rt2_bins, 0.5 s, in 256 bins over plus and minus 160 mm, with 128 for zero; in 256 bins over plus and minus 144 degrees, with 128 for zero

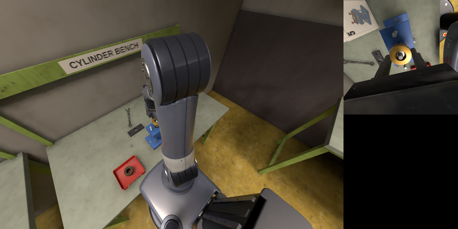R 352 -101 218, 0 0 -100, -100 2 0, 52. Base. Camera -4 102 780, 46 -42 -78, -68 -73 0

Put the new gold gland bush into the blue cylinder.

0 128 128 103 128 128 128 158 128 128 128
